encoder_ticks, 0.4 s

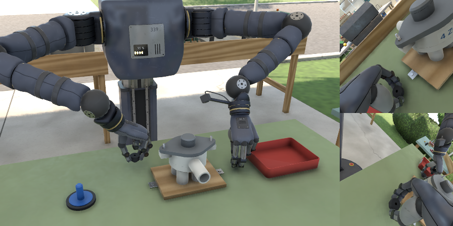R joints 84 50 -105 110 111 -48 -57, 414 -114 43, 0 0 -100, -22 98 0, 20, tips 14 29 124, 23 65 125, 6 64 125, -10 43 56, -22 42 51. L joints 96 50 -125 120 34 -49 84, 493 178 23, 0 0 -100, -97 23 0, 20, tips 15 -28 124, 24 -62 125, 6 -64 125, -10 -43 55, -22 -42 50. Torso joints 699. Base. Camera 1221 -242 558, -87 26 -42, 28 96 0
3009,2613,851,3298,3314,1503,1401,20,14,29,124,23,65,125,6,64,125,-10,43,56,-22,42,51,3138,2617,620,3414,2434,1489,3004,20,15,-28,124,24,-62,125,6,-64,125,-10,-43,55,-22,-42,50,699,0,0,2048

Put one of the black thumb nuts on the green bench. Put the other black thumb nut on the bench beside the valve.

2973,2608,841,3282,3288,1533,1399,6,16,54,115,22,53,121,5,51,120,-10,43,56,-21,41,51,3122,2614,623,3406,2418,1490,3013,5,16,-54,114,22,-50,121,6,-50,119,-10,-43,55,-22,-42,50,699,0,0,2048
